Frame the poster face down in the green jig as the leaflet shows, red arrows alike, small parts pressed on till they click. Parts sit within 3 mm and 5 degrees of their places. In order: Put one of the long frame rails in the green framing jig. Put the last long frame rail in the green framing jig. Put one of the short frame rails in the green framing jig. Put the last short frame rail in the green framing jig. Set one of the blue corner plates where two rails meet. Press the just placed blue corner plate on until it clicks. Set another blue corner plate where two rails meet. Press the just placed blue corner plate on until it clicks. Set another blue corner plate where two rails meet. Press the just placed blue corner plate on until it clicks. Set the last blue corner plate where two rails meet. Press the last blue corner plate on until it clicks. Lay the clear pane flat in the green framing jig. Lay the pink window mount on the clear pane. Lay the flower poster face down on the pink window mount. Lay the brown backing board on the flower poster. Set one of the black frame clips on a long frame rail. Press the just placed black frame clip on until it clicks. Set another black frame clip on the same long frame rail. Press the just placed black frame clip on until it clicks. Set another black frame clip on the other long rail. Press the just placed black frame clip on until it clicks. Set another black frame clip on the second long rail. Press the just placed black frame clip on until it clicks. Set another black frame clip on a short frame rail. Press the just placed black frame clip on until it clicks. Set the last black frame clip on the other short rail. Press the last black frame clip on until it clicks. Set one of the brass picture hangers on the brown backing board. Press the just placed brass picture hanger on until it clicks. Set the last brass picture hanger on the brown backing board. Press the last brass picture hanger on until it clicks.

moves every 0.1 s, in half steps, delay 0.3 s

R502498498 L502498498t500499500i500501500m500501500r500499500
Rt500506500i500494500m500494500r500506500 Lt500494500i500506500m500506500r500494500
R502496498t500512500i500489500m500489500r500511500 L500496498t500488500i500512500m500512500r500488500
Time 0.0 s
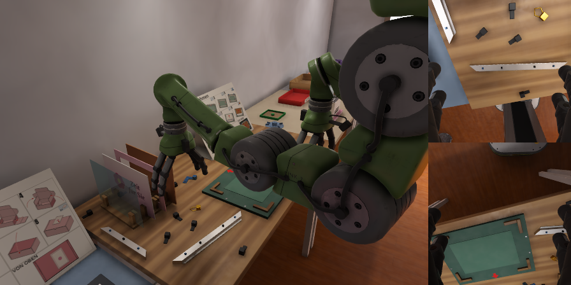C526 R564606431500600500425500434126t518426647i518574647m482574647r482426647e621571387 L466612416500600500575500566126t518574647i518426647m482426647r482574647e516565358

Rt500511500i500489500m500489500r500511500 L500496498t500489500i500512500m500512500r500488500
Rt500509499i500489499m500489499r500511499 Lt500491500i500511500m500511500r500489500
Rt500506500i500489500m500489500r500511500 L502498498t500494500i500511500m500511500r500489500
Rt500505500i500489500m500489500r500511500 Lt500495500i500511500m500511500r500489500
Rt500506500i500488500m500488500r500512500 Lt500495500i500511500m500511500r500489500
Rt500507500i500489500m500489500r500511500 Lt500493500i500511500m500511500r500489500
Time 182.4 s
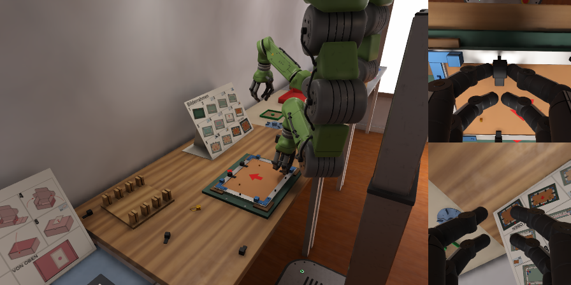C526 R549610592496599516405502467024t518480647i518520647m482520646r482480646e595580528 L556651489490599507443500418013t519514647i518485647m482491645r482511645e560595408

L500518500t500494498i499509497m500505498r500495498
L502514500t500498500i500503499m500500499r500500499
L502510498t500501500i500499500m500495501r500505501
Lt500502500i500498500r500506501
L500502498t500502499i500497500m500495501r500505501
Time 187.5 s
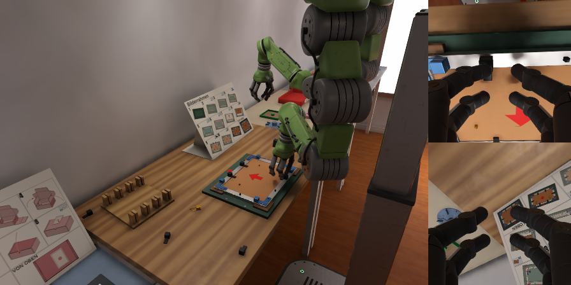C526 R549610592496599516405502467024t518480647i518520647m482520646r482480646e595580528 L554654486492599508438501422020t519520647i518484644m482481646r482520647e561595404

Li500488509
Li500487509
L498520489i500485510
L499508494500500502500i500483510
L500494498500500500500i500482510
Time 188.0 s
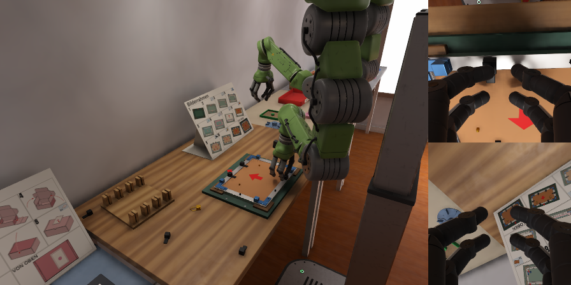C526 R549610592496599516405501467024t518480647i518520647m482520646r482480646e595580528 L555655486493599508438502422017t519520647i518486641m482481646r482520647e561595404

L498492500i500480508
L491490496502504502500t500502500i500479505m500497500r500502500
L466486488502510502500t500503500i500481502r500503500
L441478479500514502500i500499498m500497500
L416482469500518502500i500509496
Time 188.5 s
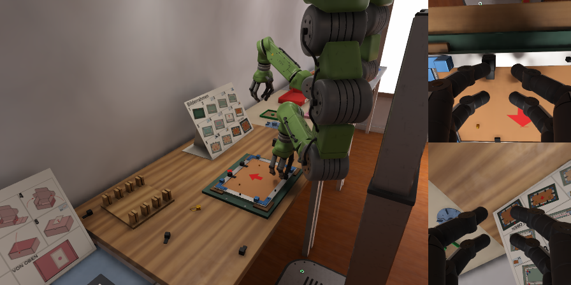C526 R548610592496599516405502467024t518480647i518520647m482520646r482480646e595580528 L554653486495600508438503422024t519520647i518480649m482481646r482520647e562595404

L399492462499518504500i500512496
L393496461499516504500i500508497
L392500457499516504500
L392502455499516504500
L393500451499516504500
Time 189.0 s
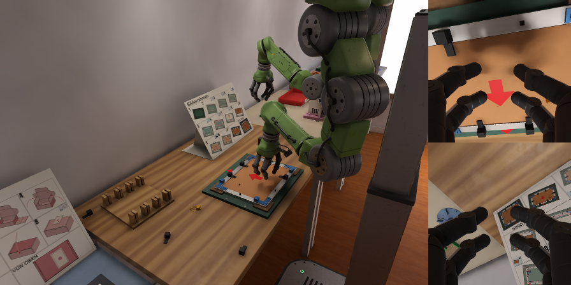C526 R549610592496599516405502467024t518480647i518520647m482520646r482480646e595580528 L536650480495599509428503431034t519523647i518473648m482477646r482522647e568593403

L396500447498518502500
L398502443498520502500
L399504440499524504500
L402504436499526504500
L404502432498528502500
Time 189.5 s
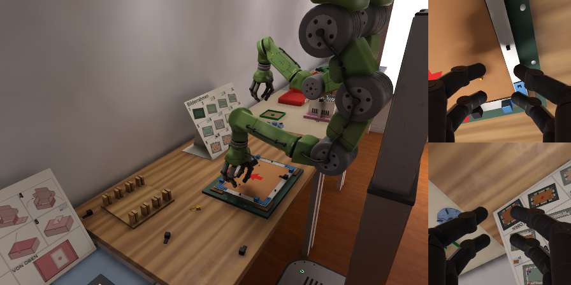C526 R549610592496599516405502467024t518480647i518520647m482520646r482480646e595580528 L507650468496599510418502443030t519523647i518477647m482477646r482523647e570593414

L407502429498530502500
L410502423500532502500
L415502420500536502500
L417500416499538504500
L420500415499538504500
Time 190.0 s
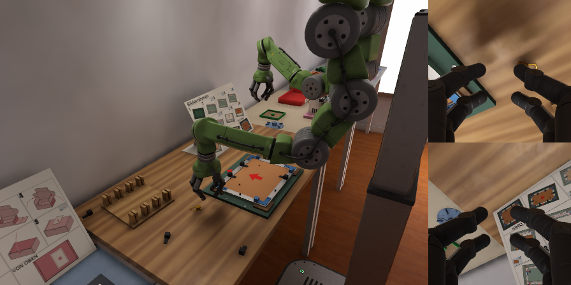C526 R548610592496599516405502467024t518480647i518520647m482520646r482480646e596580528 L481651450498599511406502466030t519523647i518477647m482477646r482523647e556593422

L427500420500536502500
L437500432500534502500
L456502452500524502500
L474504473500512502500
L492502488498506502500
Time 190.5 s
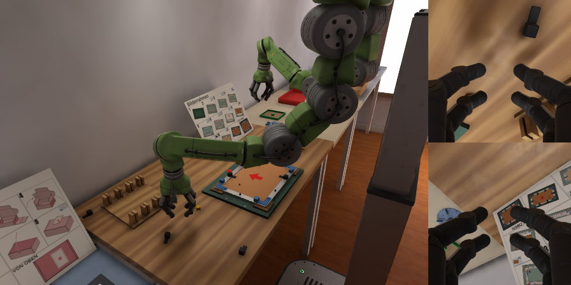C526 R548610592496599516405502467024t518480647i518520647m482520646r482480646e596580528 L459652428501599513400501499030t519523647i518477647m482477646r482523647e535589421

hold
hold
L502498500
hold
hold
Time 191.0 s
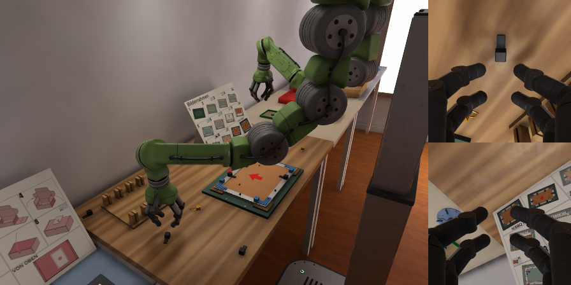C526 R548610592496599516405502467024t518480647i518520647m482520646r482480646e596580528 L452653421502599512401500512030t519523647i518477647m482477646r482523647e528587418

L500518500
L500534500
L500538502502498500500
L502536500t500497500i500503500m500502500r500497500
L502528500t500495500i500505500m500505500r500495500
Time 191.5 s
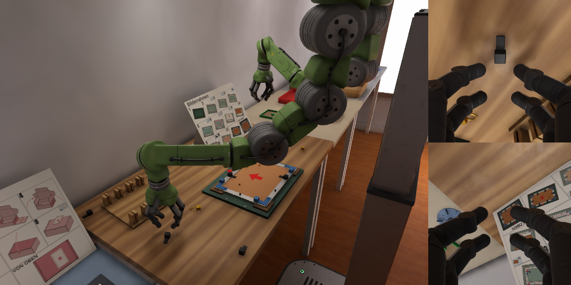C526 R548610592496599516405502467024t518480647i518520647m482520646r482480646e596580528 L452656421502599512401501512030t519523647i518477647m482477646r482523647e527587419

L502520500t500495500i500505500
L502512500t500495500i500505500m500505500r500495500
L502504498t500495500i500505500m500505500r500495500
Li500505500m500505500
Lt500492497i500513496m500512496r500488496
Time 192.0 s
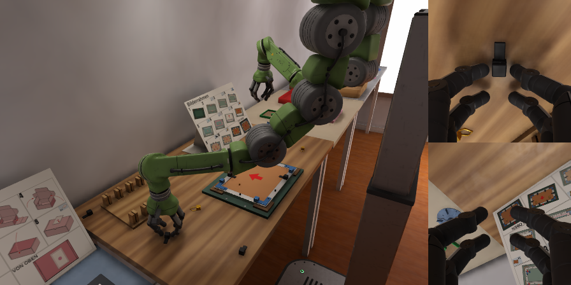C526 R548610592496599516405502467024t518480647i518520647m482520646r482480646e596580528 L451664421502599513401500511021t519518647i518481647m482481646r482518647e526589418

Lt500484493i500523490m500522490r500478490
Lm500519491
Lt500487495i500518493m500510496r500490496
Lt500490496i500514494m500505498r500494498
Lt500493498i500511496m500502500r500498500
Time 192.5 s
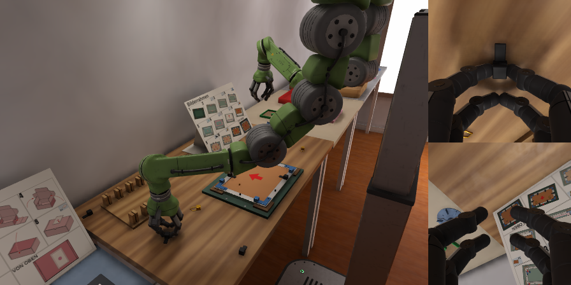C526 R548610592496599516405502467024t518480647i518520647m482520646r482480646e596580528 L451664421502599512401500511011t519513646i518486646m482494643r482506643e526589418

Lt500495498i500508497m500500501r500500501
L504498501t500496499i500506498m500498501r500502501
Lt500496499i500504499m500497501r500502501
Lt500497499i500504499m500497501r500503501
L502498500i500503499m500497501r500503501
Lt500498499m500497501r500503501
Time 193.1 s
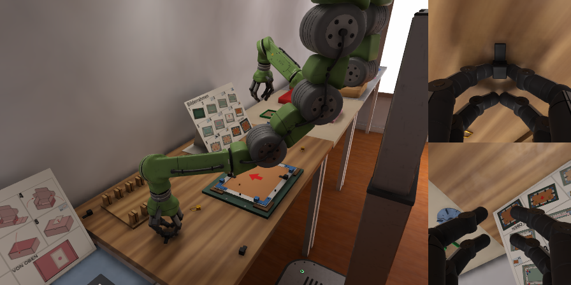C526 R548610592496599516405502467024t518480647i518520647m482520646r482480646e596580528 L452664421502599513401500511012t519514647i518486647m482492645r482507645e527589418

Li500503499
L502490498i500503499m500498500r500502500
L502478498i500502499r500502500
L504460501500502500500
L509442506500506500500
L524436516500514500500t500496499i500506498m500502500r500498499
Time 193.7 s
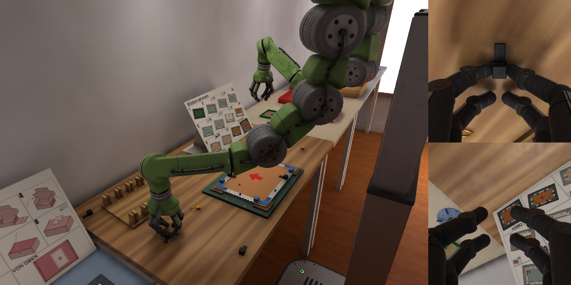C526 R548610592496599516405502467024t518480647i518520647m482520646r482480646e596580528 L452663421502599513401500511013t519514647i518485647m482488646r482511646e527589418

L547446531498526500500t500495498i500509497m500505499r500495498
L569462549498536498500t500494498m500505498r500494498
L586480566500538498500t500495498i500508497m500503499r500497499
L592494577502538498500t500496498i500506498m500499500r500500501
L589502585500540498500t500497499i500505499m500497501r500502501
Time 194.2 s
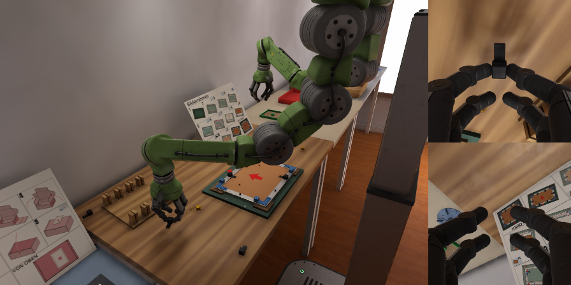C526 R548610592496599516405502467024t518480647i518520647m482520646r482480646e596580528 L457650425502599512402500522012t519513647i518485647m482489645r482511645e533588420

L586506590500540498500t500498499i500504499r500503501
L585508592502542498500i500503499m500497501r500503501
L586508588502546498500
L591508581502552498500m500498501
L600506568502560498500t500497499i500505498m500501500r500499500
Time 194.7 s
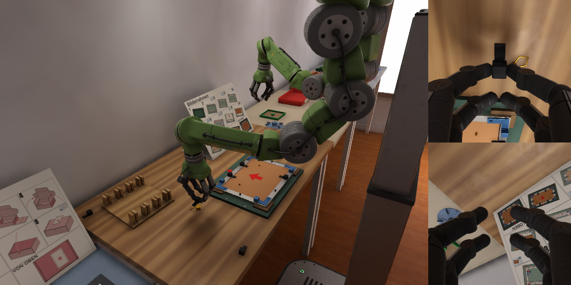C526 R549610592496599516405502468024t518480647i518520647m482520646r482480646e596580528 L480647446507599509417500555013t519514647i518485647m482490645r482509645e551590423

L608506556502570498500t500496499i500506498r500498499
Re500502502 L615504537502576498500m500502499e540486468
L621502517500582498500
L624502502500584498500t500497499i500504499m500499500r500501500
L624502487502584498500t500498499
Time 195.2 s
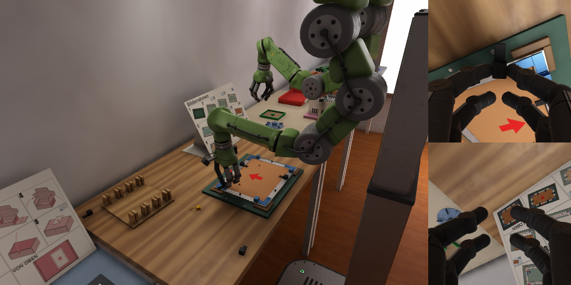C526 R548610592496599516405502467024t518480647i518520647m482520646r482480646e596580528 L505649467511599505456501590013t519514647i518485647m482489646r482510646e562589420

L616502476502580498500i500503499m500498501r500502501
L605504472500572498500r500502501e506492432
Re498500502 L581508476500554498500r500501500e495506446
Re500496500 L552510483500534498500t500497499i500505499m500501500r500499500e492510466
L526508490500518498500
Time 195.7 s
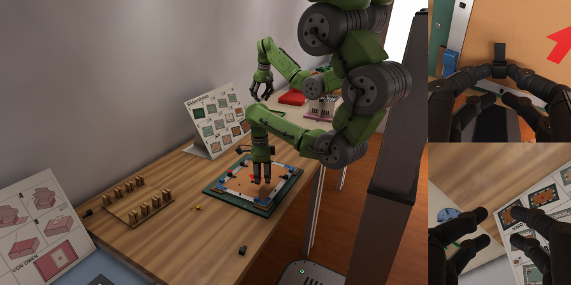C526 R549610592496599516405502467024t518480647i518520647m482520646r482480646e595580528 L537649467511599496530501595013t519514647i518485647m482489645r482510645e571585404

L511504496t500496498i500506498m500502499r500498499
Lt500497499i500505498m500501500r500499500
L502500498500500498500i500504498m500499500r500501500
Lm500499500r500501500
hold
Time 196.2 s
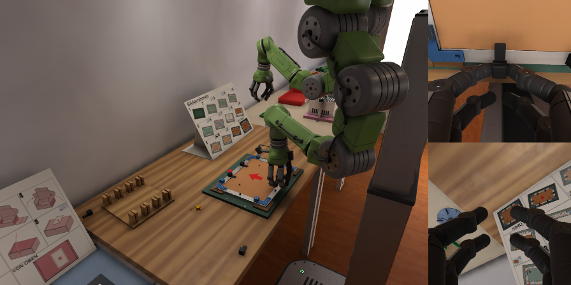C526 R548610592496599516405502467024t518480647i518520647m482520646r482480646e595580528 L550651463509599493557501582013t519514647i518485647m482489646r482510645e570586395

L500506498
L500516500t500495498i500506498m500502499r500498499
L500520500502500500500t500494498i500508497m500504499r500496499
L500518500i500509497m500505499r500495499
L500514498t500497499i500504499m500501500r500499500
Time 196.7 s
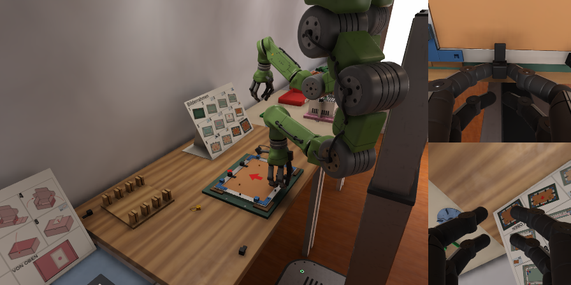C526 R548610592496599516405502467024t518480647i518520647m482520646r482480646e595580528 L550652463510599493557500582013t519514647i518485647m482489645r482511645e570586395

L502512498500500502500t500501500i500500501m500497501r500503501
L502508498t500502500i500499500m500496501r500504501
L500504498t500502500i500498500m500495501r500505501
L500502498t500502500i500498499m500496500r500504500
Lt500503500i500497500m500496500r500504500
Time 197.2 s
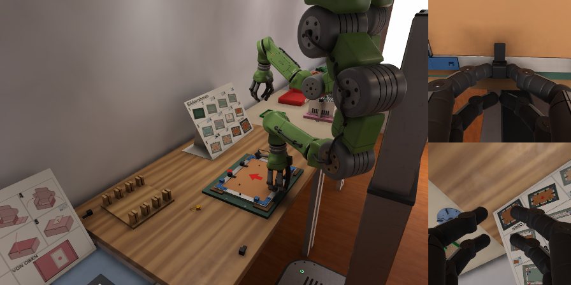C526 R548610592496599516405502467024t518480647i518520647m482520646r482480646e595580528 L550656463510599493557500582013t519514647i518485647m482491645r482508645e570587395

Lt500504500i500497500m500495501r500506501
Lm500495501r500506501
Lm500495501r500505501
hold
hold
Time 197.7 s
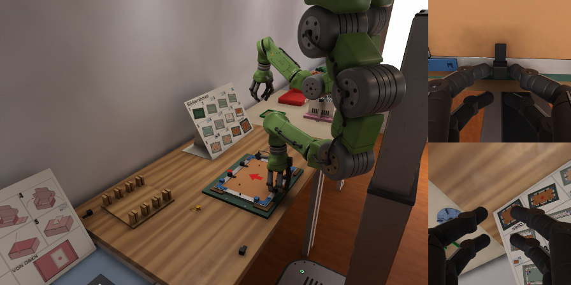C526 R548610592496599516405502467024t518480647i518520647m482520646r482480646e595580528 L550657463510599493557500582020t519518647i518482647m482485645r482514645e570587395

L500500498
Lr500501500
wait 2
L499484494
L496472489
L489478480
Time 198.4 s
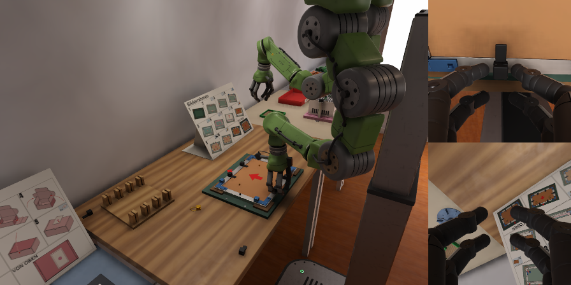C526 R548610592496599516405502467024t518480647i518520647m482520646r482480646e595580528 L549657463510599493557500582023t519520647i518480647m482480646r482520646e570587395

L484492473
L489500482
L497506493
L504514499
L507522497500500500500
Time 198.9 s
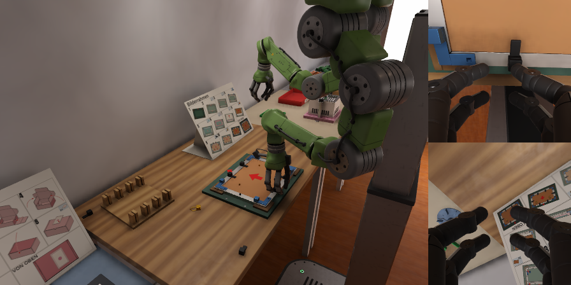C526 R549610592496599516405502467024t518480647i518520647m482520646r482480646e595580528 L547653459510599493557500582023t519520647i518480647m482480646r482520646e573585394

L507528495t500502501
L508532491t500505502
L506530489t500508504
Lt500510505
Lt499512507
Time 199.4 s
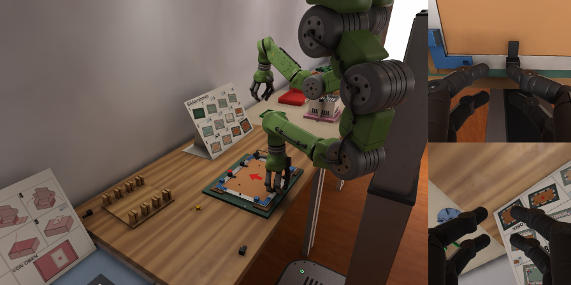C526 R549610592496599516405501467024t518480647i518520647m482520646r482480646e595580528 L547655460509600496557498582017t519514643i518480647m482480646r482520646e574585393

Lt499514507
L502524488492500497500t499515508
L503510492496500497500t500516508
L503494496500500500500t500518508
L497492504t500518506
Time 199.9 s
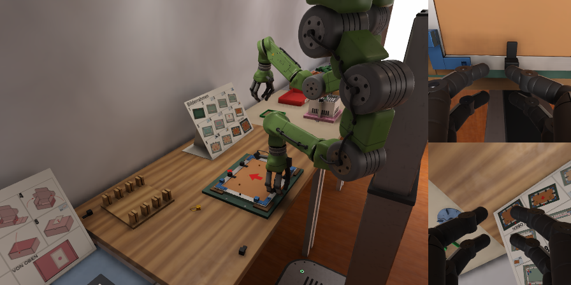C526 R549610592496599516405501467024t518480647i518520647m482520646r482480646e595580528 L547655460508600497557498582017t518513643i518480647m482480646r482520646e574585392

L486492508498498500500t500515503i500498499m500498500r500501500
L461486515498490500500t500498498i500497499m500497500r500503500
L431482524498484500500t500492496m500497500
L406488528498476500500i500498500
L388494525498468500500t500495498
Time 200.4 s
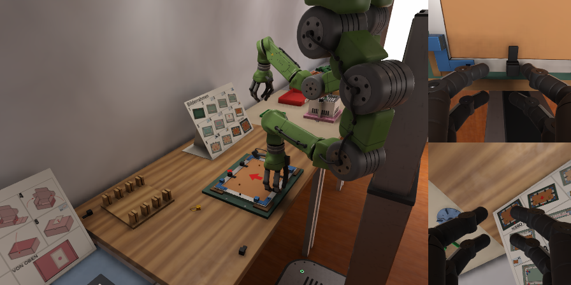C526 R548610592496599516405502467024t518480647i518520647m482520646r482480646e595580528 L545653461508600498556497583037t518533651i518480647m482480646r482520646e574585393

L380496513498458500500
L379496497498450502500
L388496470498442502500
L396496445500438502500
L414498422500440502500
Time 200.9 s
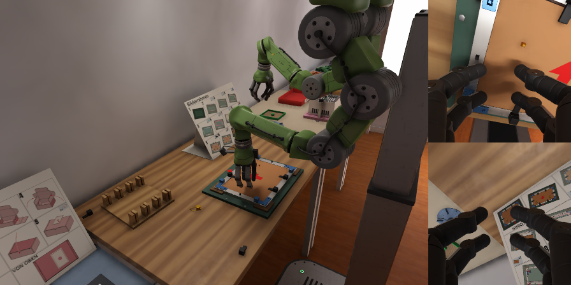C526 R548610593496599516405502467024t518480647i518520647m482520646r482480646e595580528 L516650467510599499528498596030t518523647i518478646m482477646r482523646e568589413

L432500403498442500500
L453502388498440500500
L470502381498440500500
L497504380498438500500
L523506382498438500500
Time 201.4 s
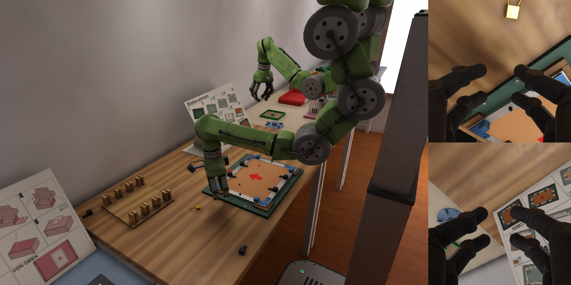C526 R549610592496599516405502467024t518480647i518520647m482520646r482480646e596580528 L491650448510599504472499596030t518523647i518478646m482477646r482523646e559590422

L552506389498440500500
L572504401498446500500
L582504417498456498500
L579506433498464498500
L559508454496476497500
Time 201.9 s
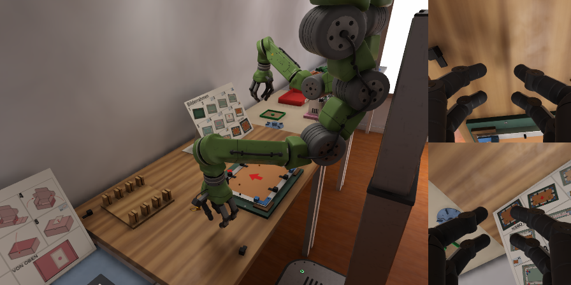C526 R548610592496599516405502467024t518480647i518520647m482520646r482480646e596580528 L496651416507599510425499566030t518523647i518478646m482477646r482523646e566590421

L537508474496488497500
L518504489498496500500
hold
hold
hold
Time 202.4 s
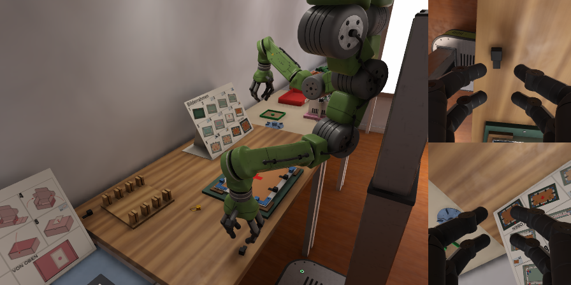C526 R549610592496599516405502467024t518480647i518520647m482520646r482480646e595580528 L510652403506599511411500546030t518523647i518478646m482477646r482523646e576589428

L504518499500498500500
L506536499
L504542499
L502540498t500497500i500502500m500503500r500498500
L502532498t500495500i500504500m500505500r500496500
L502522498t500495500
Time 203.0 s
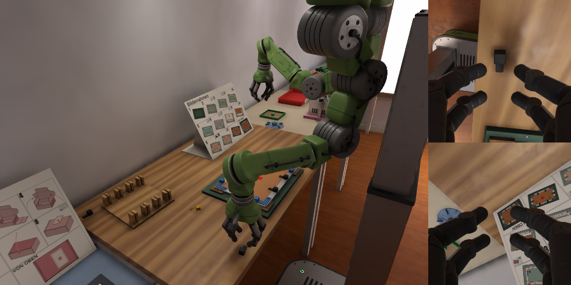C526 R549610592496599516405502467024t518480647i518520647m482520646r482480646e595580528 L511656403505599511411500545030t518523647i518478646m482477646r482523646e577590429

L502512498t500495500i500504500m500505500r500496500
Lt500495500i500504500m500505500r500496500
Lt500496500i500504500m500505500r500496500
L500500500i500504500m500503500r500496500
Lt500494498i500508498m500508497r500492498
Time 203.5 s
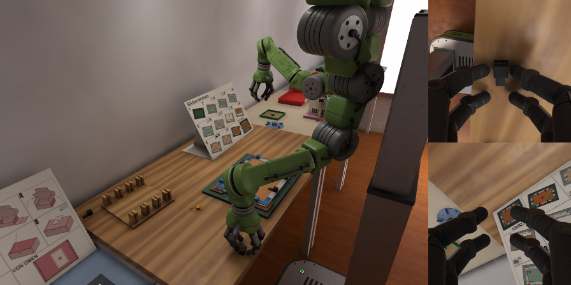C526 R548610592496599516405502467024t518480647i518520647m482520646r482480646e595580528 L511664403505599511411500545021t518518647i518481646m482482646r482519646e577592429

Lt500486494i500519492m500519491r500481492
L502500498t500481491i500526487m500525487r500475487
Lt500485493i500521490m500515492r500485492
L502498498t500488495i500516493m500508497r500492497
L500484498t500490496i500514495m500505498r500495498
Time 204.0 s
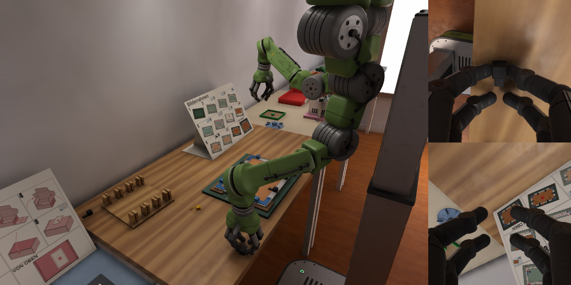C526 R548610592496599516405502467024t518480647i518520647m482520646r482480646e595580528 L511664403505599511411500545012t518513646i518486646m482492644r482509644e577592429

L500468498t500492497i500512496m500504499r500496499
L502448500t500493498i500510497m500502500r500498500
Re500498500 L502434500500500498500t500494498i500508497m500500501r500499500e500494498
L500440498t500495499i500506498m500499501r500501501
L498456498t500496499i500505499m500498501r500503501
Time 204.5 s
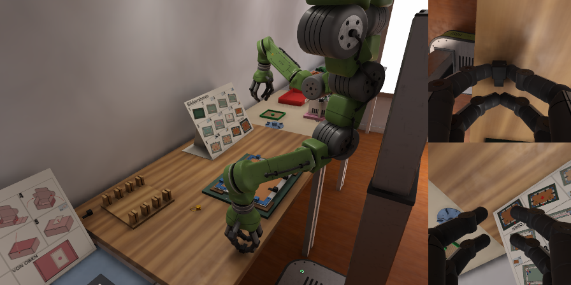C526 R548610592496599516405502467024t518480647i518520647m482520646r482480646e595580528 L511661403505599511411500545011t518513646i518486646m482495643r482507644e577591429

L500478500t500497499i500504499m500497501
Li500503499m500496501r500503501
Lt500498499r500503501
Li500503499m500497501
L502498498t500499499i500502499r500502500
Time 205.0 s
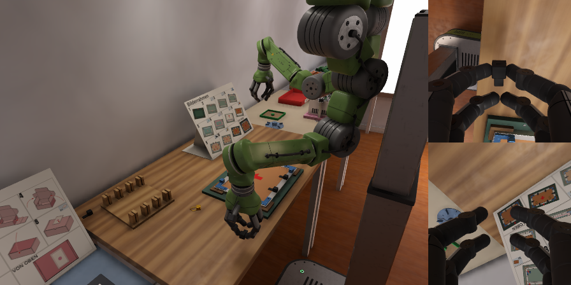C526 R549610592496599516405502467024t518480647i518520647m482520646r482480646e596580528 L511648403506599511411500545013t518513647i518485647m482493645r482510645e577589429

Lr500502500 B504507500
L502500498 B512519500
Lt500498499i500504499r500500499 B521531500
Lt500494498i500508497m500505498r500495498 B527540500
Lt500493497i500511496m500508497r500492497 B530545500
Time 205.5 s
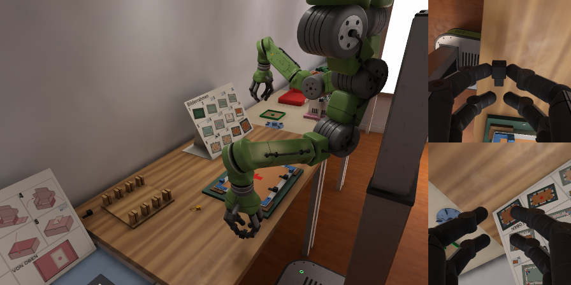C526 R548610592496599516405501467024t518480647i518520647m482520646r482480646e594580528 L510647403506599511411500545014t518514647i518484647m482489646r482513646e576589428

Lt500491497i500512495m500509496r500491497 B531547500
Lt500492497i500511496m500505498r500495498 B529543500
Lt500494498i500509497m500501499r500499500 B524536500
Lt500496499i500507498m500499501r500501501 B517524500
Lt500497499i500505498m500497501r500503501 B508512500
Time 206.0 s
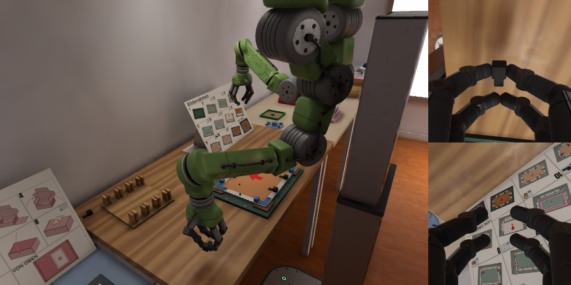C526 R519610581497599516405502467024t518480647i518520647m482520646r482480646e570580519 L482648392506599511411501545011t518513646i518485646m482494644r482507644e552589419

Lt500497499i500504499m500497501r500504501
Lt500498499i500503499m500497501r500504501
Lm500497501r500503501
Li500503499
Lt500497499i500504499m500499500r500500501
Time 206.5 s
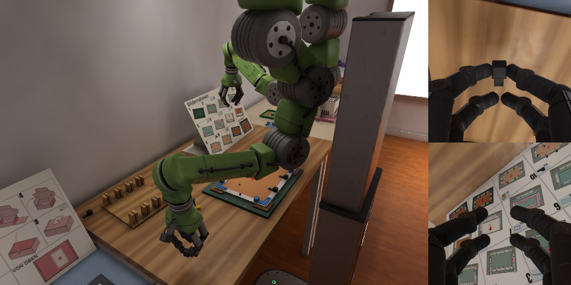C526 R511610578496599516405502468024t518480647i518520647m482520646r482480646e558580514 L473648388506599511411501545013t518513647i518485646m482492645r482510645e540589414

Lt500495498i500506498m500502499r500497499
Li500507498m500503499
Li500506498
Lt500496499m500501500
Lr500501500
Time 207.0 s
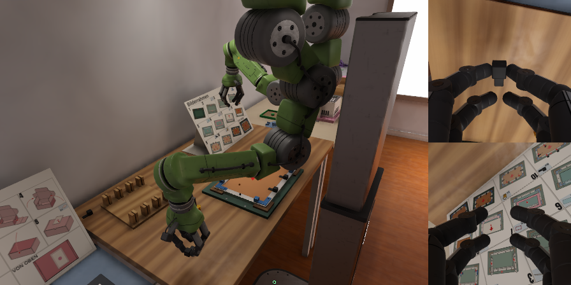C526 R510610578496599516405502467024t518480647i518520647m482520646r482480646e558580514 L473648388506599511411501545013t518513647i518485646m482490645r482511645e540589414

L493500507t500497499i500505498m500499500
L476502518i500504499m500498501r500502501
L455504537t500498499i500503499r500502501
L435504556m500498501r500502501
L425504570i500503499m500498501r500502501
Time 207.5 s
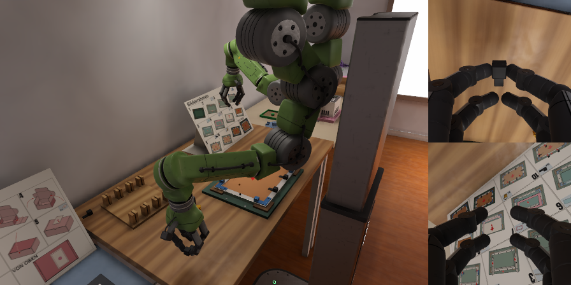C526 R511610578496599516405501467024t518480647i518520647m482520646r482480646e558580514 L472648390506599511411500545012t518513647i518485646m482492645r482510645e539589414

L423504580502502500500
L436500588m500499500
L455496596502504502500
L486494601
L518490603502502502500i500504499m500501500r500499500
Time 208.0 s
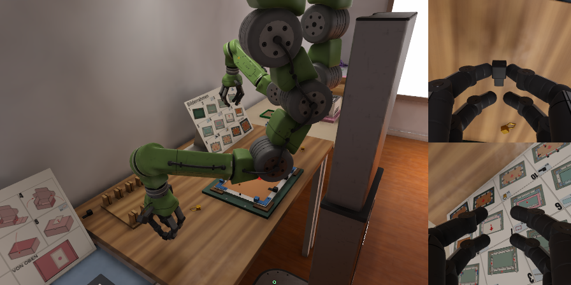C526 R510610578496599516405502467024t518480647i518520647m482520646r482480646e558580514 L454649407507599510411501546013t518514647i518485647m482489646r482513646e528592407

L543488601t500497499i500505498m500502499r500498499
L560490596
L571490590r500499499
L578490585
L586492578502502500500t500496499m500501500r500499500
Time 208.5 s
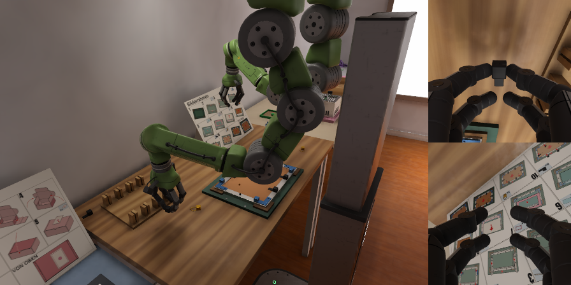C526 R511610578496599516405502467024t518480647i518520647m482520646r482480646e558580514 L455647435506599510412501548013t518514647i518485646m482490645r482512646e524594406

L593496569502504500500t500495499i500506498m500502500r500498500
L600498556502504498500t500495498r500498499
L608502545502506498500t500496499m500501500r500499500
L612506532502508498500t500497499i500504499m500498501r500502501
L614508520502508498500t500498499i500503499
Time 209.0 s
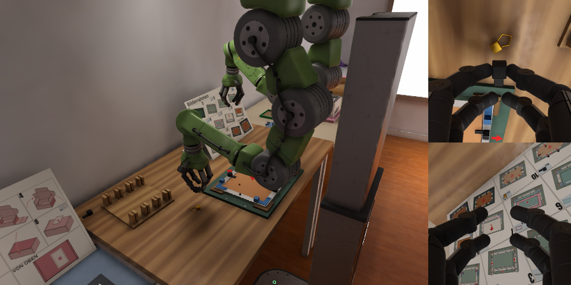C526 R511610578496599516405502467024t518480647i518520647m482520646r482480646e558580514 L478646457505599509413500549012t518513647i518485646m482492645r482510645e530594400

L610512511502508498500m500497501r500503501
L599518505502508498500t500498499i500503499
L573518503502506498500i500502499m500498500r500502500
L545516500
L521512498500502498500
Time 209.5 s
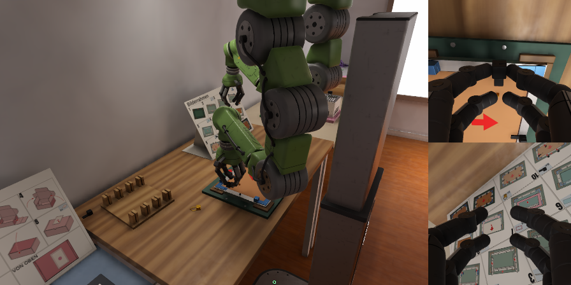C526 R511610578496599516405502467024t518480647i518520647m482520646r482480646e558580514 L507648465505599510417499555013t518514647i518485646m482490646r482512646e531594388

Li500504499
L503500496t500496498i500507498m500503499r500497499
L503498496500500498500t500495498i500508497m500505498r500495498
Lt500494498m500505498r500495498
Li500508497m500504499r500496499
